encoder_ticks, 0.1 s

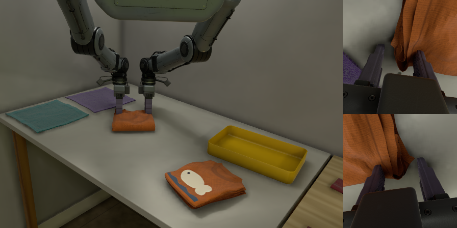R joints 26 -8 -14 44 -14 -79 -54, 490 -75 18, -16 1 -99, 98 -9 -16, 54. L joints 31 -9 -18 35 -16 -76 -60, 498 58 18, -16 2 -99, -98 9 16, 48. Torso joints 616. Base. Camera -877 160 612, 89 -23 -40, -22 -97 6
2343,1956,1884,2546,1887,1147,1429,54,2402,1940,1842,2449,1869,1180,1365,48,616,0,0,2048

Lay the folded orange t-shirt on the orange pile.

2348,1951,1894,2531,1884,1134,1427,47,2404,1937,1850,2439,1865,1169,1364,42,615,0,0,2048
